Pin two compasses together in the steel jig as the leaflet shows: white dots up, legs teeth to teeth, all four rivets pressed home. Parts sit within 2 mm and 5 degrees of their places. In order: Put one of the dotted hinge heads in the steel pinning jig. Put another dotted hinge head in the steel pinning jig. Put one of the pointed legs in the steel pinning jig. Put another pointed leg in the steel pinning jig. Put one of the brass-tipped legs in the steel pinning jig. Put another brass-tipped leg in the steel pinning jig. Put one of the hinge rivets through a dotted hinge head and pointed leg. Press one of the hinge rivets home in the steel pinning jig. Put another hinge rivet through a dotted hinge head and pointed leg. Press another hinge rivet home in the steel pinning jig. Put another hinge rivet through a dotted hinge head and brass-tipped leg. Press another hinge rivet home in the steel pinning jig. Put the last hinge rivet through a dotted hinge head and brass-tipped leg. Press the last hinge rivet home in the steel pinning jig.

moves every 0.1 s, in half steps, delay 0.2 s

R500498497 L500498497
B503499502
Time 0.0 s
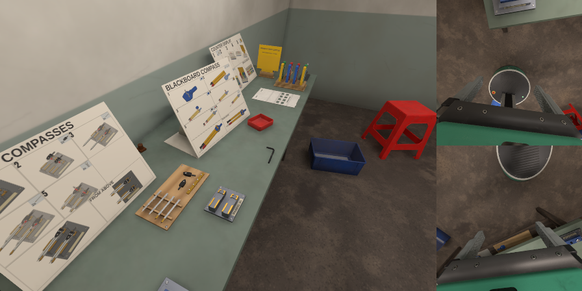C538 R581570294499600500429500430110e672531307 L514590245501600500571500570110e471547163

B511498507
R500500500 B521496515
B531493522
B540492528
B546491532
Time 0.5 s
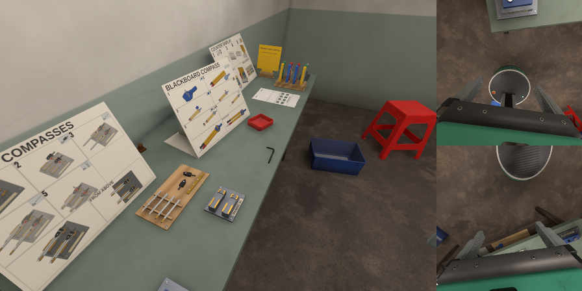C538 R573570297499600500431500427110e666531312 L508590246501600500569500572110e469547163

B553490536
B556489539
B557489540
B556489539
B553490536
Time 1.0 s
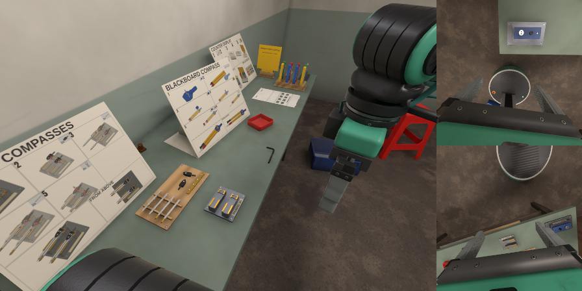C538 R537571316499600500443500418110e624531345 L480590256501600500558500582110e453547167

B547491533
B541492529
B532493523
B522495516
B512498508
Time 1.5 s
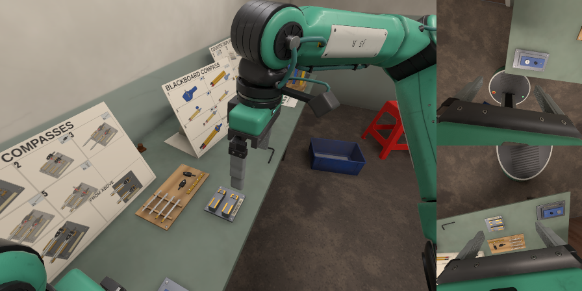C538 R506571326500600500453500412110e590531365 L456590259501600500548500588110e440546168

hold
hold
hold
hold
L499502501
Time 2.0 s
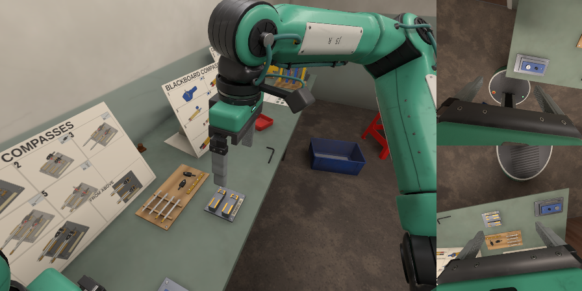C538 R503570326499600500454500411110e586531367 L454590259501600500546500589110e439546168

hold
hold
R498506507
R491516520500506500460
R479530536500534500460
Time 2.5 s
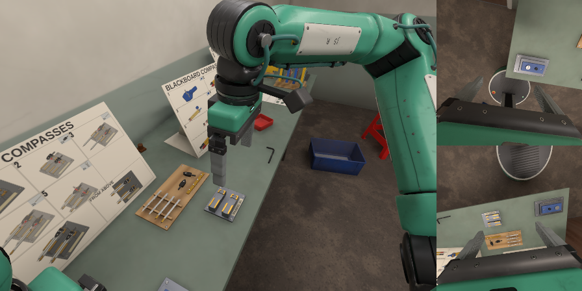C538 R503571327499600500454500411110e585531367 L454590259501600500546500589110e438547168

R472542552500564500460e493506504
R467550561500578500460e491504503
R467552567503582500460e484520512
R466556568503582500475e477532519
R464556567500580500500e477528516
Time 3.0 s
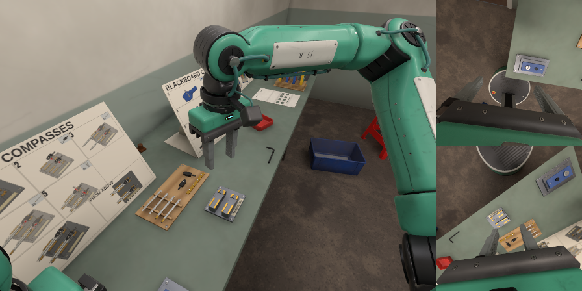C538 R494583342500600500413500450027e583535370 L454590259501600500546500589110e438547168

R466558566500580500500e474534519
R467558564501580501500e470546523
R467558564501580501500e470544520
R467558564501580501500e468542516
R466560563503578500500e467542515
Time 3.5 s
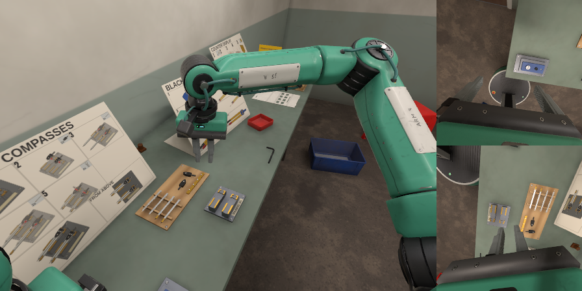C538 R486598359500600500402500517021e578543374 L454590259501600500546500589110e438547168

R466562563503580500500e464532509
R467564561501582501500e466530508
R467564559501580501500e464540509
R470568556501580501500
R472570552501580501500
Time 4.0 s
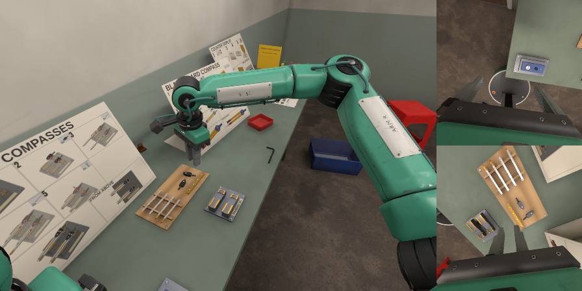C538 R476616377500600500442501581021e570552378 L454590259501600500546500589110e438547168

R476570545501580501500e463540505
R481566535501576501500e467544506
R490550521501562501500
R496532507501546501500
R500514500503524500500
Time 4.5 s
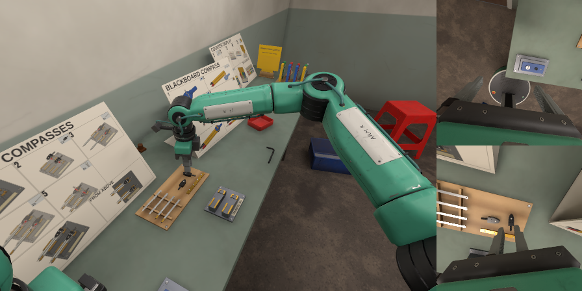C538 R470635390500600499512501599021e562563380 L454590260501600500546500589110e439547168

hold
R500496497500500500500
hold
R500498497
R503506497
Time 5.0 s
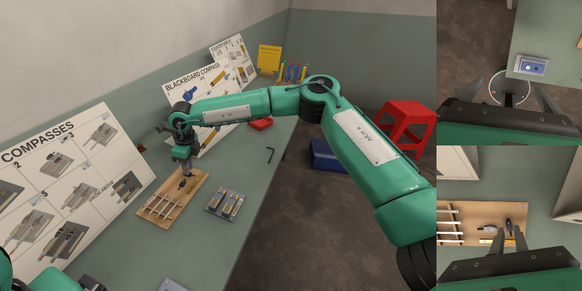C538 R469638391500600500527500596021e561565380 L454590259501600500546500589110e438546168

R504516496501500501500
R506516497
R504512499
R501506499
R500502497
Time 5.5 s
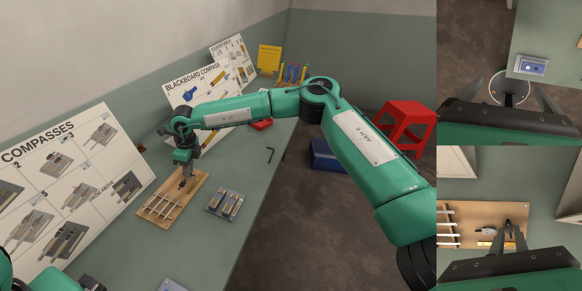C538 R470641391499600500527500596021e561566380 L454590259501600500546500589110e438546168

hold
R500498497500500500479
hold
hold
hold
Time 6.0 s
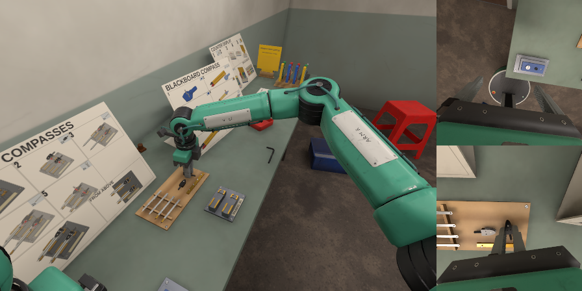C538 R470642391499600500527500596014e561567380 L454590259501600500546500589110e439546168

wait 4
R503494497
hold
hold
hold
R500486497
R503474494500496500500
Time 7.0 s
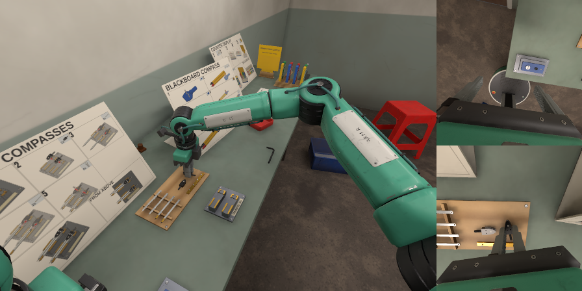C538 R470642391499600500527500596014e561566380 L454590259501600500546500589110e439546168

R520462484501472501500
R539456468506448503500
R556462455506436503500e561486509
R568478447506436503500e569494509
R572492442504436504500e573508510
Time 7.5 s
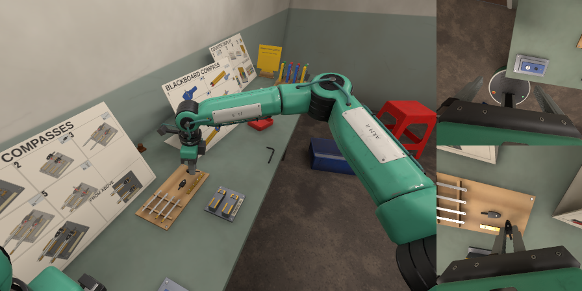C538 R475634386497600503500497600014e568564381 L454590259501600500546500589110e438546168

R574498441503436503500e575516509
R574498441503436503500e572518506
R574498441503436503500
R569500445501436504500
R562504452500438506500
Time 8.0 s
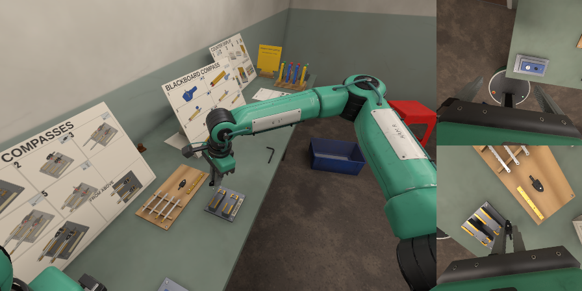C538 R495632370491600504442491581014e589566383 L454590259501600500546500589110e439547168

R543508464500448506500
R525508479500464503500
R512504489500482500500
R503500494500494500500
hold
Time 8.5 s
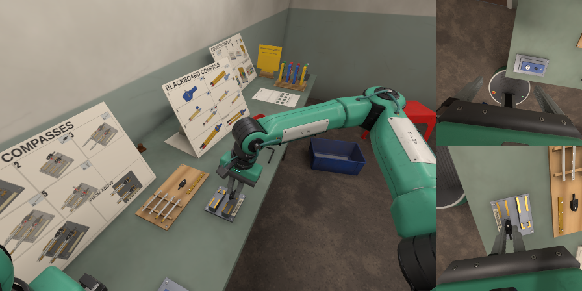C538 R507634361486599500412487546014e605574383 L454590259501600500546500589110e438547168

hold
R501504499499500501500
R504508499496498501500
R504508499
R501506499
R501502499
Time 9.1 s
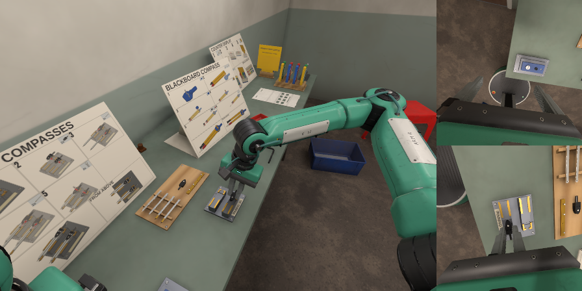C538 R507635361485599498412488545014e606575383 L454590259501600500546500589110e438547168

R504500499
R504498499502500493500
R501500499502500484500
R497502497501500480500e453470503
R497502497500500483500
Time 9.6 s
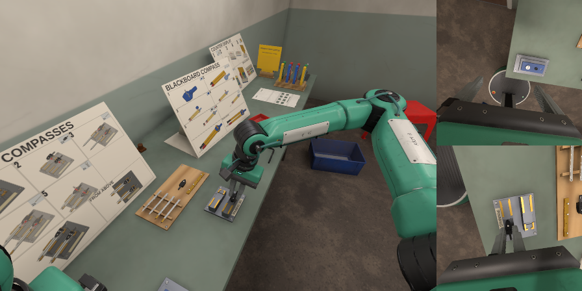C538 R508637361489599498411491545014e604574384 L454590259501600500546500589110e439547168

R500502497502500490500
hold
R501498499
hold
hold
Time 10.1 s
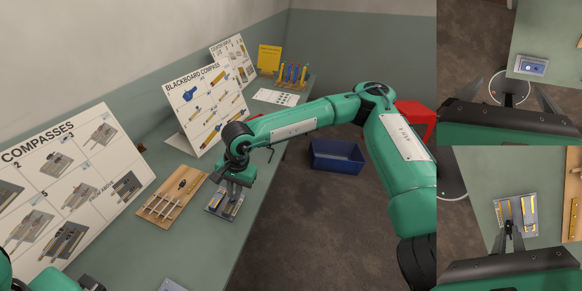C538 R507637361499600499411500545014e598571384 L454590259501600500546500589110e438547168

hold
R500498497500500500510
R500498497500500500507
hold
hold
hold
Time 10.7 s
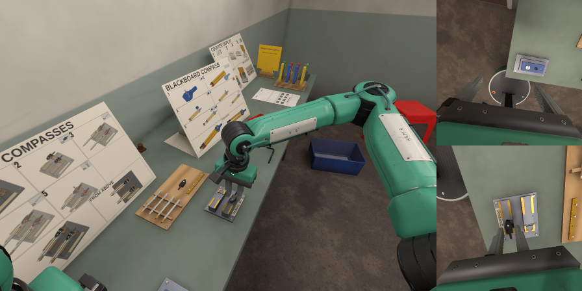C538 R507637361499600498411500545023e598571384 L454590259501600500546500589110e438547168

hold
R499486499
R490476501
R461478515
R430486528500498500500
R411494535500496500500e412472495
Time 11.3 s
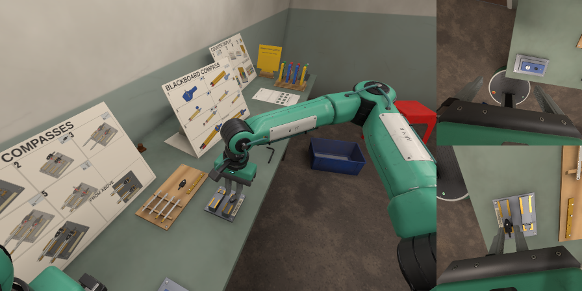C538 R506635362499600498411500545021e597570384 L454590259501600500546500589110e438547168

R407496536503496500500
R404496536
R406500534501496501500
R411506535501496501500
R420512532e417504482
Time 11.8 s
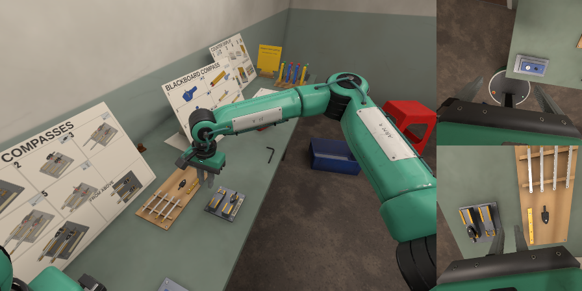C538 R483633371500600499410500543021e575564382 L454590259501600500546500589110e439547168

R446518521503498503500e440504486
R471520511
R491510503
hold
R501498499
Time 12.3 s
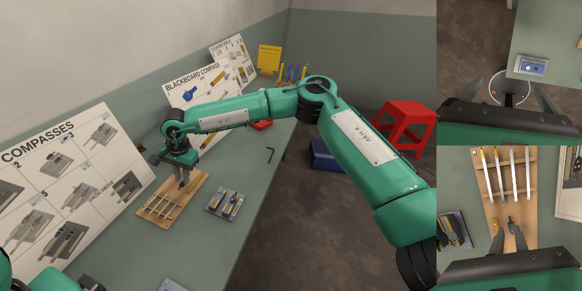C538 R465638379499600500409499541021e558565379 L454590259501600500546500589110e439547168

hold
R501500499501500499500
R501508499
R500514500
R500514500
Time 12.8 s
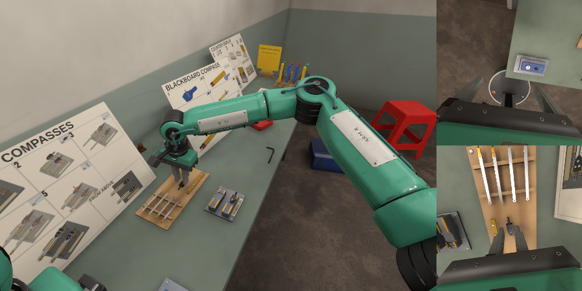C538 R465638379499600500409499541021e558565379 L454590259501600500546500589110e439547168

R501510499
R501506499
R501502499
R501500499
R501498499500500500479
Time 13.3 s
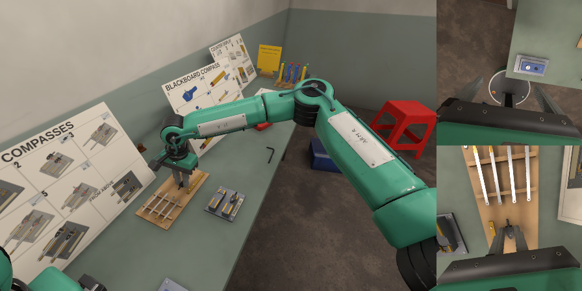C538 R465642379499600500409499541021e557567379 L454590259501600500546500589110e439547168

R501498499
hold
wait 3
R501496499
R501492499500504500500
R500486497500532497500
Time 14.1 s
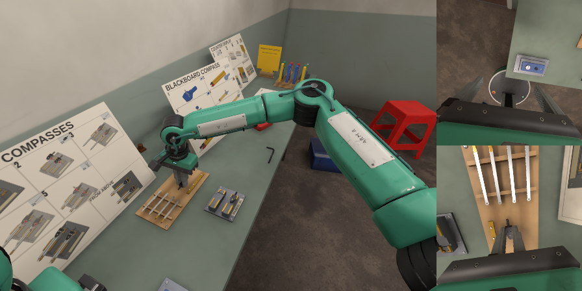C538 R465642379500600500409499541014e557567379 L454590259501600500546500589110e439547168

R502480496500564497500
R504474496500578497500
R511472495500578497500e497480494
R521472491499578496500e507476496
R531476487499578496500e517482500
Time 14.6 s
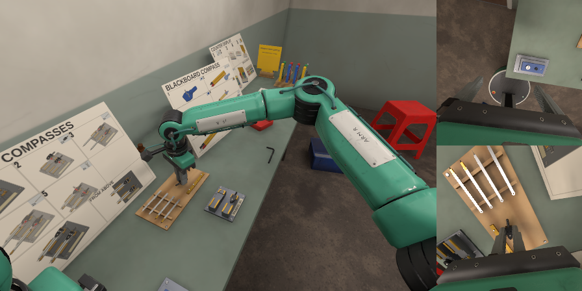C538 R466637379502600499443502582014e557564378 L454590259501600500546500589110e439547168

R539484485499578496500e528486504
R541488483497580497500e536508512
R543490481496580498500e542514515
R543494484496578498500
R541494483496578498500
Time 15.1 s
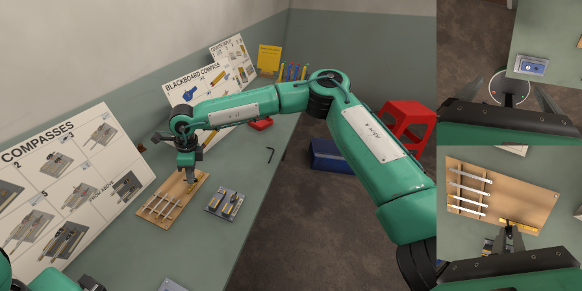C538 R475633375502600495508505600014e564561380 L454590259501600500546500589110e439547168

R543498481496578498500e545512510
R541498483497580500500e549520511
R543498484497580500500
R541498483497580500500
R540500481499580501500
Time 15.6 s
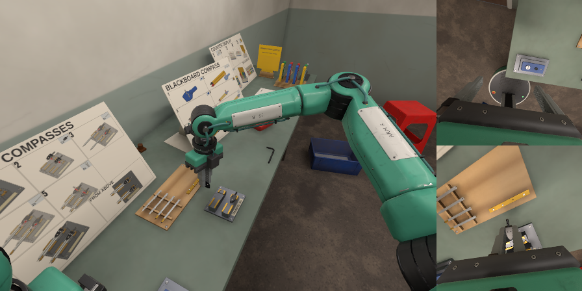C538 R486633371496600491574508567014e579564383 L454590259501600500546500589110e438547168

R536502485499580501500e545520504
R531502487497578503500e540524504
R523502489497578503500
R519502491500578503500
R510502493501562501500
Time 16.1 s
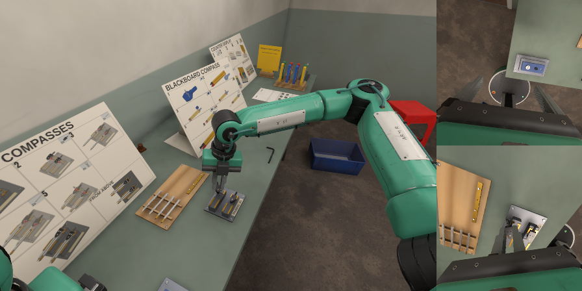C538 R496634367488599494599512497014e593569384 L454590259501600500546500589110e438547168

R507502496500544500500
R503500497499524501500
hold
hold
hold
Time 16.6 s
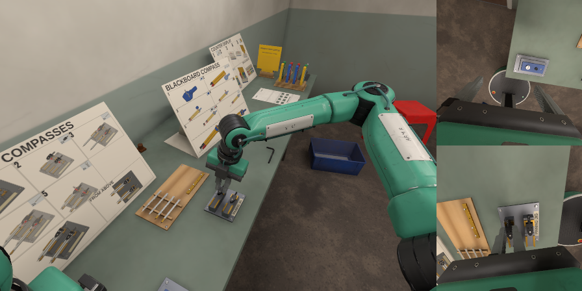C538 R498635366485599499589513456014e597570384 L454590259501600500546500589110e438546168

R500502497501500499500
R499508496
R499508496
R502504496
R504502499501502501500
R506500500500502500500
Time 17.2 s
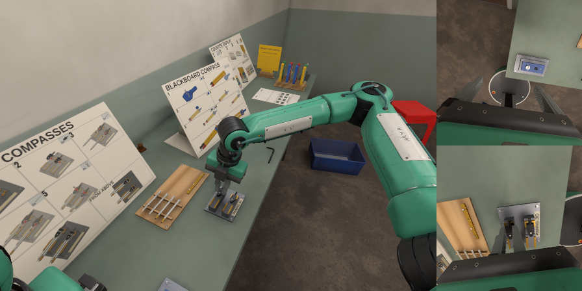C538 R497636366486599500589513456014e596570384 L454590259501600500546500589110e438546168

R504500499500500492500
R503500497500500483500
R500502497502500482500e456476497
R500504497502500484500
R500500497502500490500
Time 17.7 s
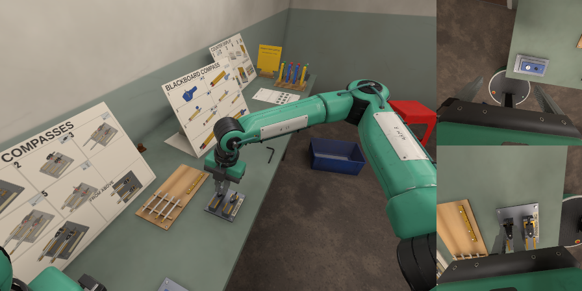C538 R498637366493600500589506455014e594569384 L454590259501600500546500589110e438546168

hold
R501498499
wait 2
R501498499500500500510
R501498499500500500507
hold
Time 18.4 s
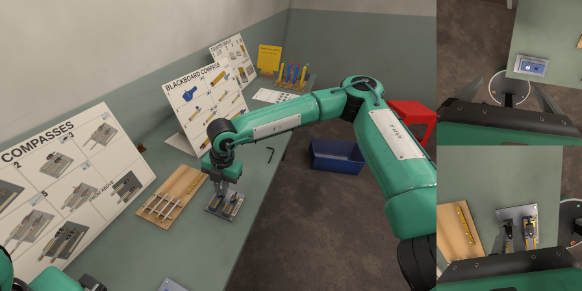C538 R498638366499600501589501455014e589567384 L454590259501600500546500589110e438547168

hold
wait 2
R500488497
R503480494500500500479
R511480476
R518484455
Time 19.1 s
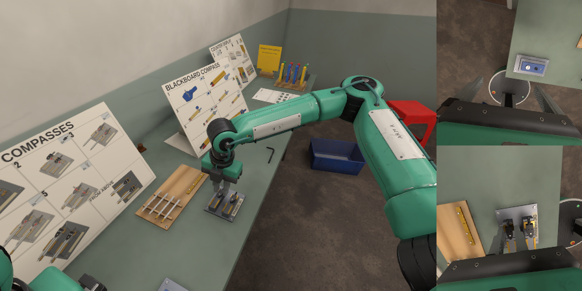C538 R498637366499600501589501455021e589566384 L454590259501600500546500589110e438547168

R521490447500502500500
R523496448
R518502461
R511504476
R505502487
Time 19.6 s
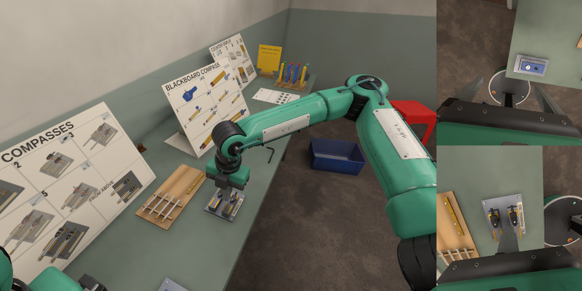C538 R502634355499600501589501455000e591566383 L454590259501600500546500589110e438547168

hold
hold
hold
R501506499
R501512499
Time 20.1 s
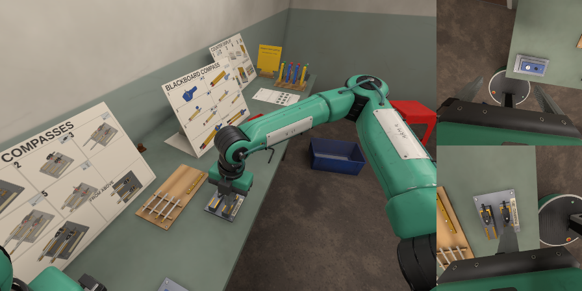C538 R503635353499600500589501455000e591566383 L454590259501600500546500589110e438547168

R501510499
R500504500
R501500501
R503498503
R503498503
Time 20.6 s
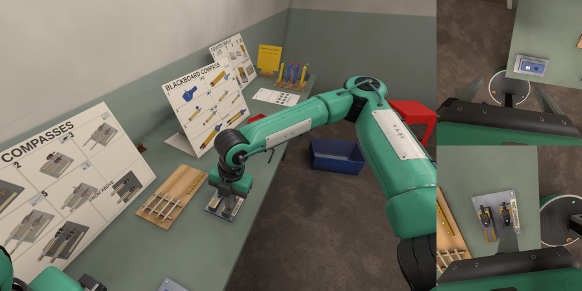C538 R503637353499600500589501455000e591567384 L454590259501600500546500589110e438547168

hold
hold
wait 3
R503498500
hold
hold
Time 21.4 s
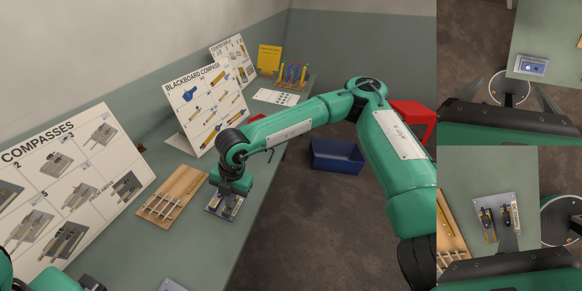C538 R504638354499600500589501455000e592567384 L454590259501600500546500589110e438547168

R501498499
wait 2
R500498494e493490498
R497494491
R494484494
R489478497500500500513
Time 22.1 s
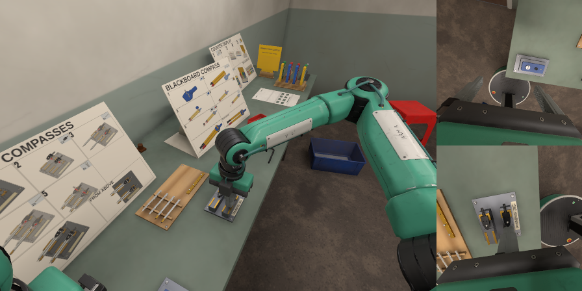C538 R504638354499600500589501455000e591567384 L454590259501600500546500589110e438547168

R458480496
R425488494
R405494493
R398496492e394478479
R400498493e396482475
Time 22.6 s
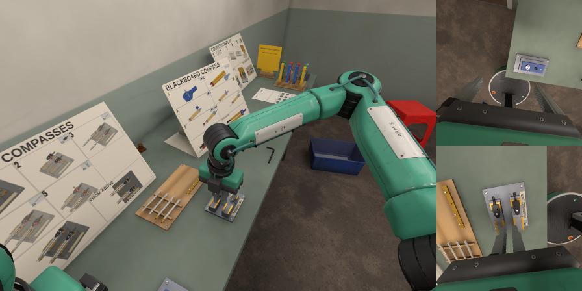C538 R491634353499600500589501455013e576562382 L454590259501600500546500589110e438546168

R400498493
R397498493
R398502495
R404506495
R415510495
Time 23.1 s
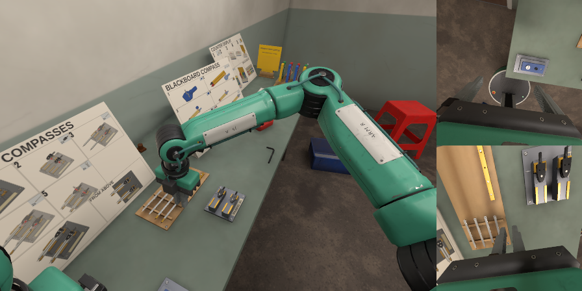C538 R463634352499600500589501455013e549560374 L454590259501600500546500589110e438546168

R441516496
R470518498
R490510501
R500502500
hold
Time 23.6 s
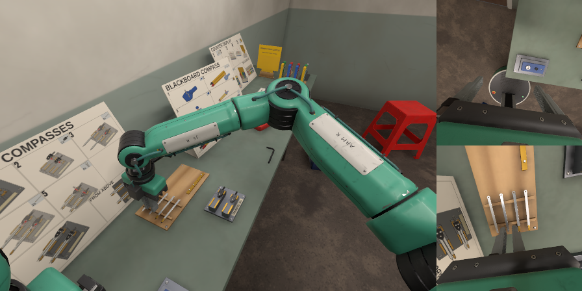C538 R446638351499600500589501455013e536563369 L454590259501600500546500589110e439546168

hold
R499506499
R500514497500502500500
R500514497
R500508497
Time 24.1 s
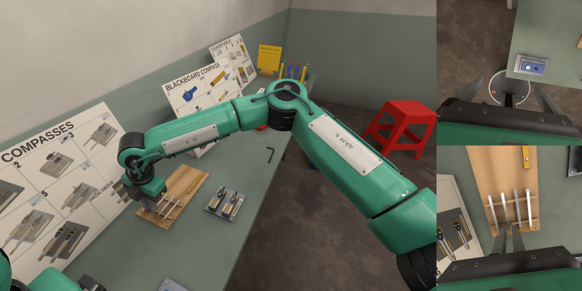C538 R446639351499600500589501455013e536564369 L454590259501600500546500589110e439546168

R501504499
R501502499
hold
R501498499500500500487
hold
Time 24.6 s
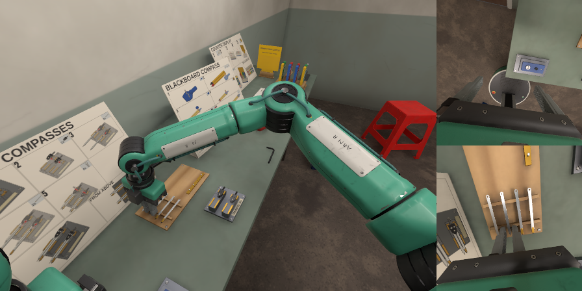C538 R445641351499600500589501454013e535565369 L454590259501600500546500589110e438546168

hold
hold
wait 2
R504486499
R509474497
R531468492
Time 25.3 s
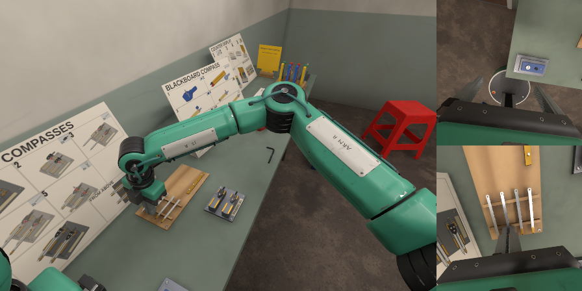C538 R445641351499600500589501454004e535565369 L454590259501600500546500589110e438546168

R558468483e546474517
R578476481499500501500e562476524
R590486478
R593494478497498500500
R594498477
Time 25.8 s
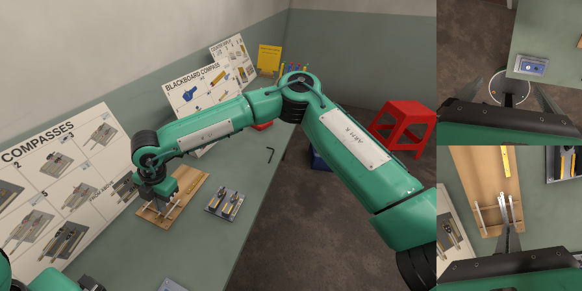C538 R459634347498600500589502454004e550559374 L454590259501600500546500589110e439546168

R594498477
R593498475499500499500
R587500478e565504516
R578500481497500500500e556506510
R557502484e544508508
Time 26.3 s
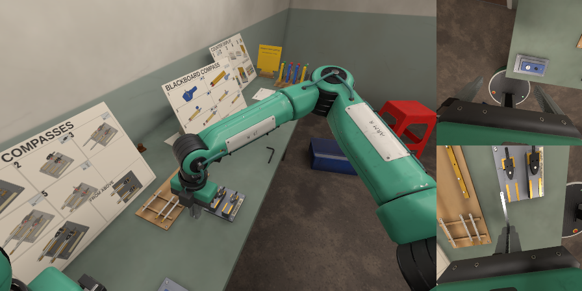C538 R484634341497600499589502455004e571559380 L454590259501600500546500589110e438547168

R537504490e524508505
hold
hold
hold
R503498497
